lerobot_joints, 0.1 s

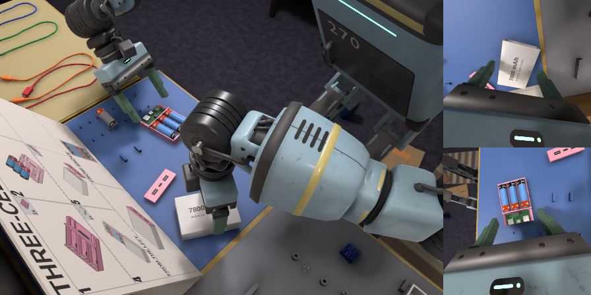R joints 118 46 -93 85 -57 75 -79, 540 -190 40, -21 53 -82, 93 37 0, 82. L joints 120 23 -88 85 88 -91 -138, 564 94 53, 0 0 -100, 34 94 0, 89. Torso joints 333. Camera 731 326 595, -37 -48 -80, -82 57 4
{"right_j1.pos": 118.3, "right_j2.pos": 45.8, "right_j3.pos": -93.3, "right_j4.pos": 84.6, "right_j5.pos": -57.4, "right_j6.pos": 75.1, "right_j7.pos": -79.4, "right_grip.pos": 75, "left_j1.pos": 120.4, "left_j2.pos": 22.6, "left_j3.pos": -88.1, "left_j4.pos": 85.0, "left_j5.pos": 88.4, "left_j6.pos": -91.1, "left_j7.pos": -137.8, "left_grip.pos": 81, "t1.pos": 333.4}

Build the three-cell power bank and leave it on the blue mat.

{"right_j1.pos": 116.5, "right_j2.pos": 45.7, "right_j3.pos": -93.6, "right_j4.pos": 84.5, "right_j5.pos": -58.3, "right_j6.pos": 73.7, "right_j7.pos": -80.1, "right_grip.pos": 75, "left_j1.pos": 118.6, "left_j2.pos": 22.5, "left_j3.pos": -88.7, "left_j4.pos": 85.2, "left_j5.pos": 86.8, "left_j6.pos": -89.7, "left_j7.pos": -137.5, "left_grip.pos": 81, "t1.pos": 333.3}
